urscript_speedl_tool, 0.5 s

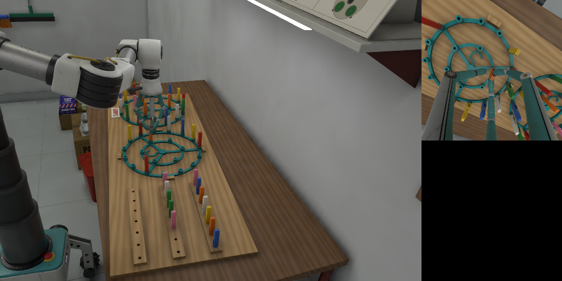R -179 681 1119, -2 100 -4, -24 3 97, 16, tips 0 -20 200, 10 5 199, -11 4 199. Base. Camera 769, 4 54 84, 100 -7 0

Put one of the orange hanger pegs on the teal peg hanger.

speedl(in_tool([0.001, 0.000, 0.004, 0.00, 0.00, 0.00]), a=5)
rq_move(228)
set_thumb([0.000, -0.002, 0.000])
set_index([0.014, 0.001, 0.004])
set_middle([-0.014, 0.003, 0.003])
set_base([0.000, 0.000, 0.000])
